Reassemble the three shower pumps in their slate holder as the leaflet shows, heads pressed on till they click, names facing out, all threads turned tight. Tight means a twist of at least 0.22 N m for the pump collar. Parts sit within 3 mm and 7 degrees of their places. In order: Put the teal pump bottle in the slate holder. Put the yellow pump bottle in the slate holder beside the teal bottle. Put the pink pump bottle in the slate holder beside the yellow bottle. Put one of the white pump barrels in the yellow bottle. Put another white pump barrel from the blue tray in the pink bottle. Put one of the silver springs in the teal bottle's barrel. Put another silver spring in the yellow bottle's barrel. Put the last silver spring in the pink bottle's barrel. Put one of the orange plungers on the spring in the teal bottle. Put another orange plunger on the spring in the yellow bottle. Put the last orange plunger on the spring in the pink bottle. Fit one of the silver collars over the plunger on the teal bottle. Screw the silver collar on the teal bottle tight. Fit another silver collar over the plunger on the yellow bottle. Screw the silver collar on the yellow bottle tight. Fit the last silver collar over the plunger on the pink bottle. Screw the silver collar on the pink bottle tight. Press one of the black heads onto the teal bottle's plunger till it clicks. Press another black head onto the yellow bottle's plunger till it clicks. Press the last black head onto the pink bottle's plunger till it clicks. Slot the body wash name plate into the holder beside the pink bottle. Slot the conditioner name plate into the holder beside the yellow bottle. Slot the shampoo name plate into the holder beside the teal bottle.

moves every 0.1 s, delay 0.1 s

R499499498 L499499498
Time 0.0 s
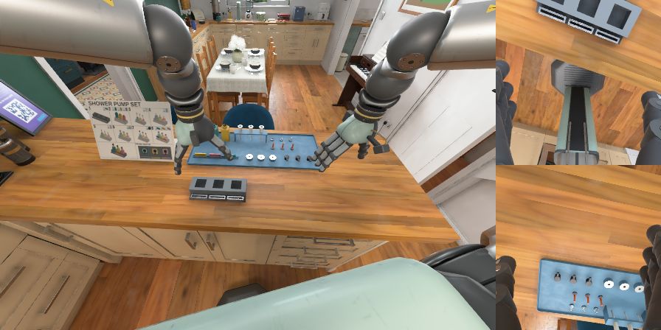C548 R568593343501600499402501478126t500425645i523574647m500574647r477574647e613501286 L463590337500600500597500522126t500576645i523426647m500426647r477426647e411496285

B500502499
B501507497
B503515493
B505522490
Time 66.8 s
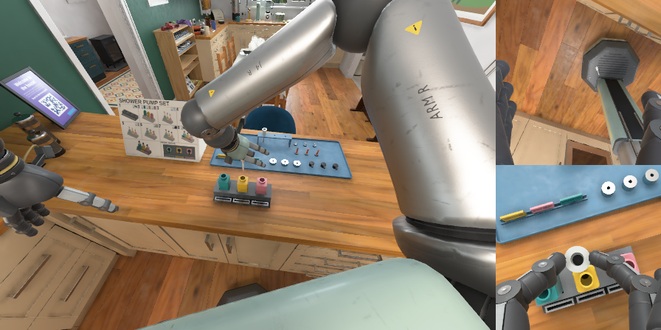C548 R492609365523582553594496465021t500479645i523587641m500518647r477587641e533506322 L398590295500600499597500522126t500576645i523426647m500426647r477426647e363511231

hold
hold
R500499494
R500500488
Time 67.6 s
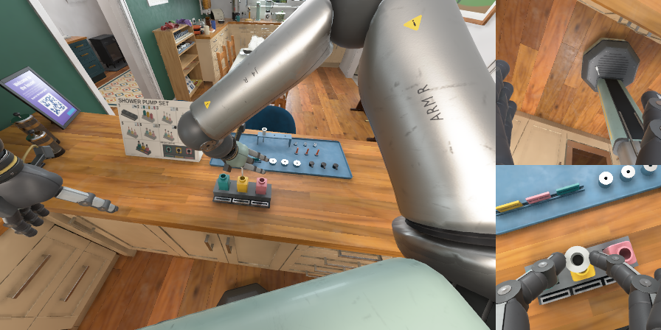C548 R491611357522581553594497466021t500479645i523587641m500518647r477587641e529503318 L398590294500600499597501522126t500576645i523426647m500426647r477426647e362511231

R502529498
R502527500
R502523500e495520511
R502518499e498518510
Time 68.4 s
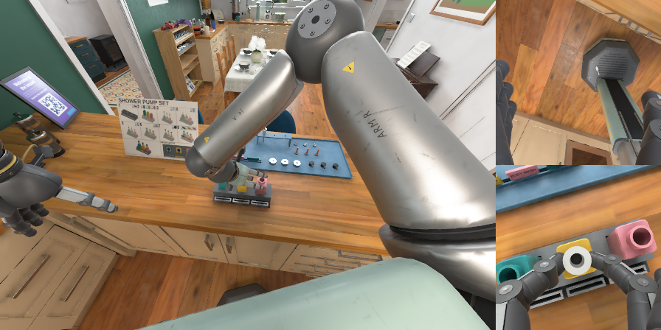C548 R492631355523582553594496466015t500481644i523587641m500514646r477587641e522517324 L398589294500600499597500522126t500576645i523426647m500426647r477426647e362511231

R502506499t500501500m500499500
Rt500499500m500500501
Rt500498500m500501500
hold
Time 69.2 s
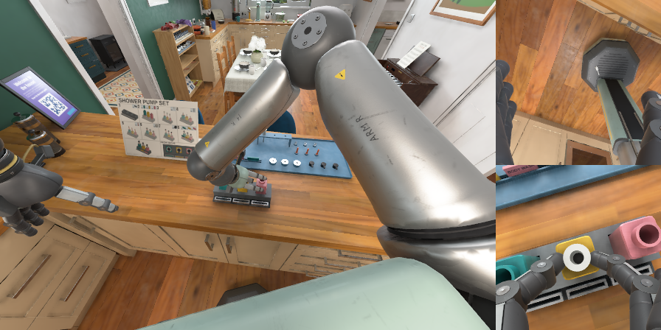C548 R491633355523581554594497466023t500478645i523587641m500519646r477587641e522519325 L398589295500600499597500522126t500576645i523426647m500426647r477426647e363511231

Ri500512492m500508500r500512492
Rt500497500i500510492m500504500r500510492
Rt500501500m500501500r500506495
Ri500504497r500504497
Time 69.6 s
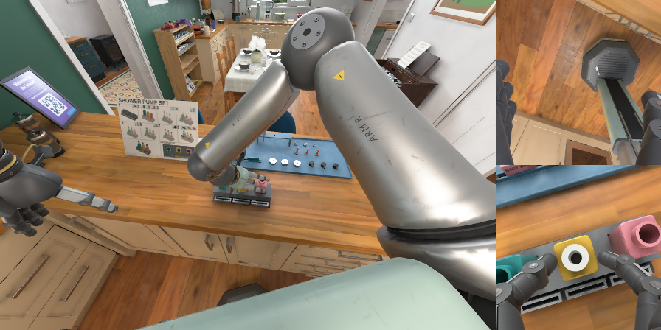C548 R492634355523582553594496466040t500469645i523598633m500527646r477599633e521519325 L398589294500600499597500522126t500576645i523426647m500426647r477426647e362511231

hold
Ri500501499
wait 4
R502500500
R503500500
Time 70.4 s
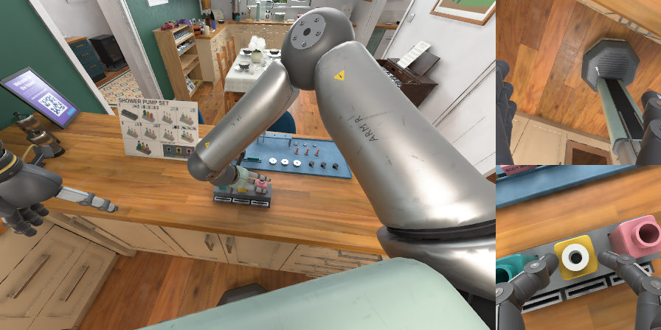C548 R492634355523582553594496466039t500471645i523602629m500527646r477602629e521519325 L398589294500600499597500522126t500576645i523426647m500426647r477426647e362511231

hold
hold
hold
R501493499
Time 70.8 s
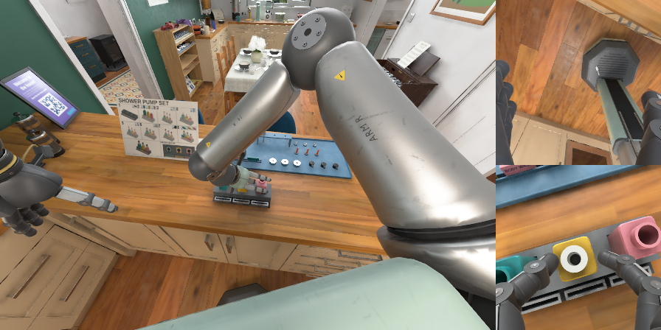C548 R492634355523582553594496466039t500471645i523602629m500527646r477602629e522519325 L398589294500600499597500522126t500576645i523426647m500426647r477426647e362511231

R501488500
R504483509
R508480520500499500500
R513486536500498501500
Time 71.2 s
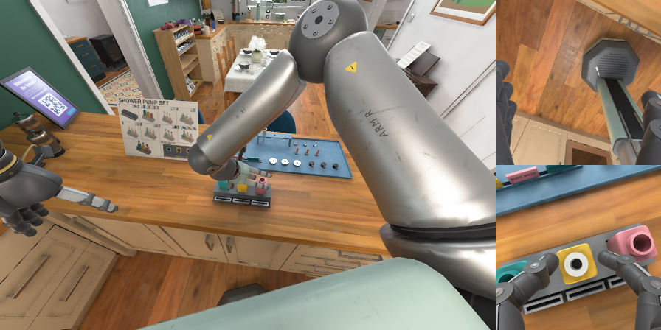C548 R493628358523581553594496466039t500471645i523602629m500527646r477602629e524516325 L398589294500600499597500522126t500576645i523426647m500426647r477426647e363511231

R517496548500498501500e532509514
R519501554500498500500e536521519
R520502555500497500500e535525518
R519501553501497500500e531525515
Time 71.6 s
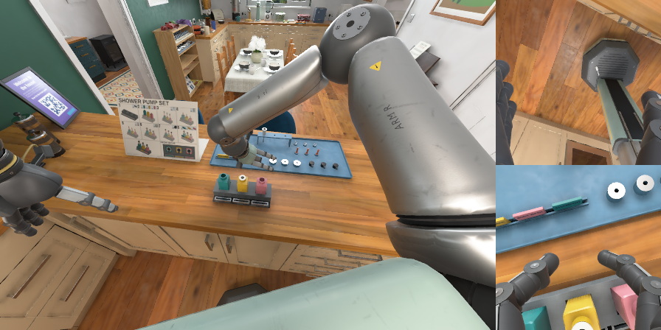C548 R499627379521582553595496469039t500471645i523602629m500527646r477602629e537519330 L398589294500600499597500522126t500576645i523426647m500426647r477426647e362511231

R518500552501498501500e527527513
R519501552501498501500e523527510
R519502553501497500500e518528508
R519502553501497500500e509524506
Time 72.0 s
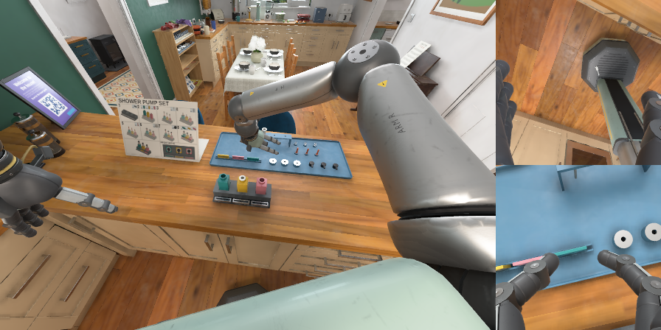C548 R507628402519582554596496472039t500471645i523602629m500527646r477602629e549529335 L398590294500600499597500522126t500576645i523426647m500426647r477426647e362512230

R518502554501497501500e503523505
R518502554501497501500e497526505
R518501552e491531504
R515501544501498500500
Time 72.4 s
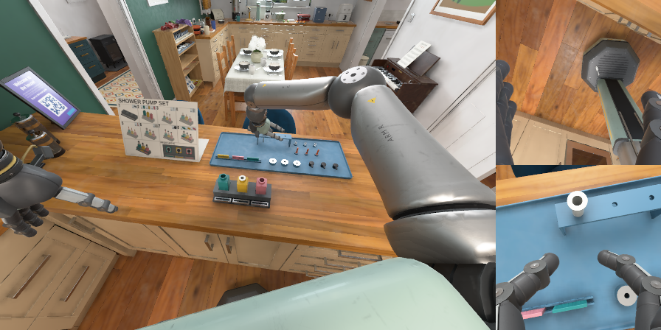C548 R515629426517582554597496476039t500471645i523602629m500527646r477602629e551540337 L398590294500600499597500522126t500576645i523426647m500426647r477426647e362512230

R513501535501498500500
R507500524
R504500514501499501500
hold
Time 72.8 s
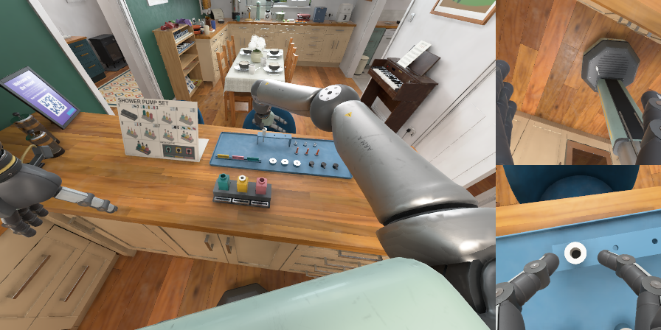C548 R519630440515582555597496478039t500471645i523602629m500527646r477602629e544549338 L398589294500600499597501522126t500576645i523426647m500426647r477426647e362512230

R501499500
hold
hold
hold
hold
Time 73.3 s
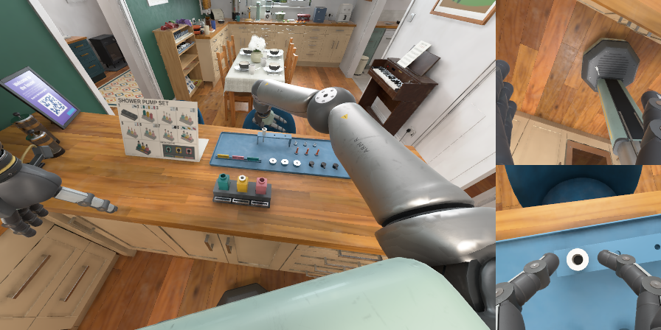C548 R519630441515582555598497478039t500471645i523602629m500527646r477602629e543550338 L398589294500600499597500522126t500576645i523426647m500426647r477426647e362512230

R501499497
hold
hold
hold
R501505499500499499500
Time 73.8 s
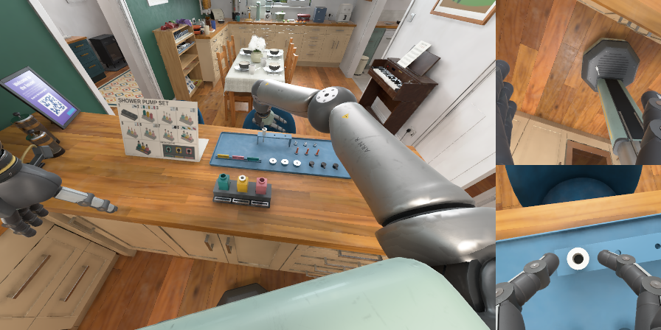C548 R519630441515582555598497478039t500471645i523602629m500527646r477602629e543550338 L398589294500600499597500522126t500576645i523426647m500426647r477426647e362512230

R501512499t500501500m500499500
R502515499t500505500m500495500
R502513499t500508500m500492500
R502508498t500511500m500490500
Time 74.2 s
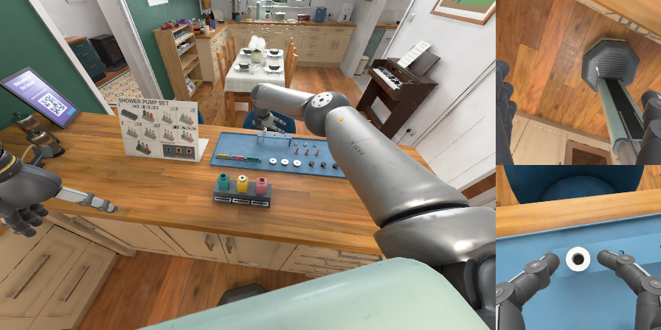C548 R519634441515582555598496479036t500472645i523602629m500526646r477602629e541553338 L398589294500600499597500522126t500576645i523426647m500426647r477426647e362512230

hold
Rt500503499i500498502m500495498r500498501
Ri500494505m500494498r500495504
R501499498t500504498i500494505m500491497r500494505
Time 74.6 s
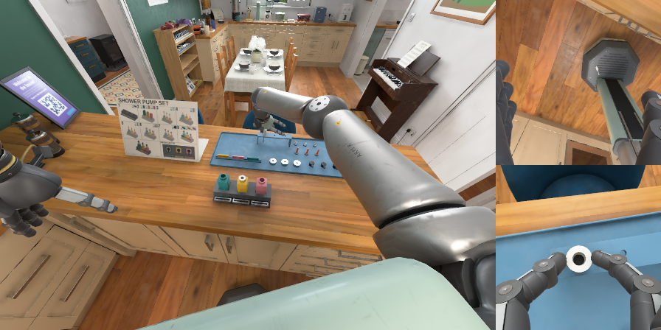C548 R519636441515582555598496479023t500479645i523602630m500520647r477602630e541555337 L398589294500600499597500522126t500576645i523426647m500426647r477426647e362512230

Rt500505499i500494505m500492498r500494505
Ri500494505r500494505
Ri500493505r500493505
Ri500497502
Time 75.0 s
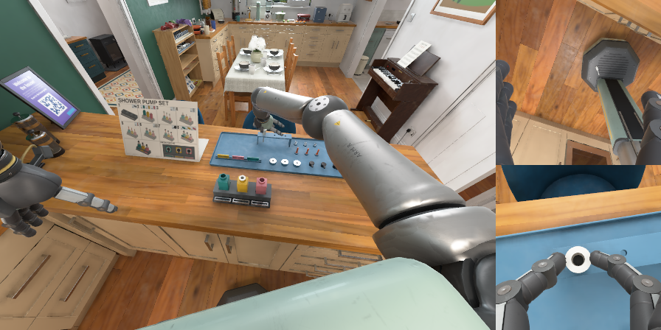C548 R519636441515582555598496479022t500479645i523594636m500519646r477594636e541555337 L398589294500600499597500522126t500576645i523426647m500426647r477426647e362512230

hold
R502498498i500499501r500498501
R502493498i500497501r500498501
R501485498i500498501r500497501
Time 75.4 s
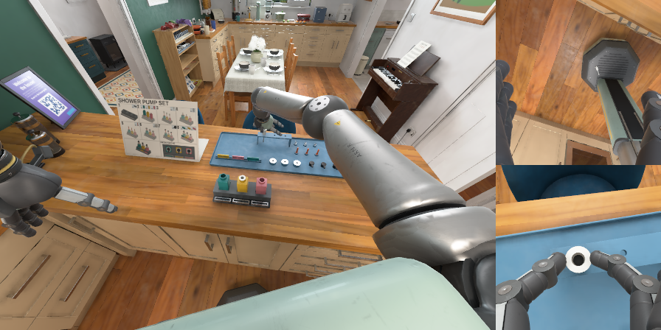C548 R519636441515582555598496479022t500479645i523591638m500519646r477589639e541554337 L398589294500600499597500522126t500576645i523426647m500426647r477426647e362512230

R501472498
R502461496i500498501r500499501
R501455484
R499458470500501500500e529468498
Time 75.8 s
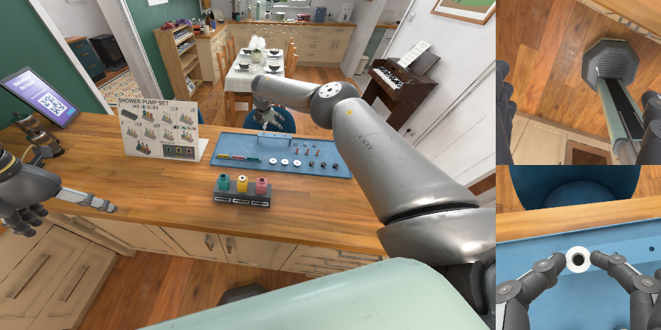C548 R519623440515582556598496479022t500479645i523588640m500519646r477587640e544547337 L398589294500600499597500522126t500576645i523426647m500426647r477426647e362512230

R498470455500502500500e535476497
R497482444
R496488439500501500500
R495489438499502500500e519481493
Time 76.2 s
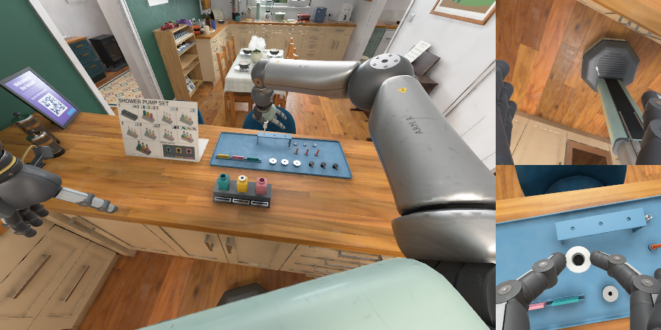C548 R517611417516581556597497477022t500479645i523587640m500519646r477587641e563533335 L398590294500600499597500522126t500576645i523426647m500426647r477426647e362512230

R494490439499502500500e506469490
R494490439499502500500e498462487
R495490438e493462486
R496491437498502499500e490464485
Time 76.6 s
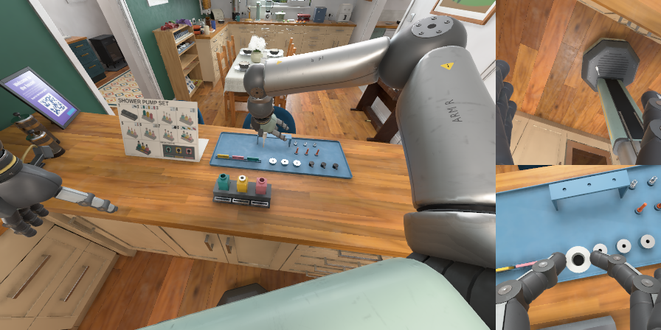C548 R515607395517581556597497475022t500479645i523587640m500519646r477587641e565522332 L398589294500600499597500522126t500576645i523426647m500426647r477426647e362511230

R496491438e484464483
R496493441499502500500e481466482
R497500449499502500500e480475486
R498508461e478484490
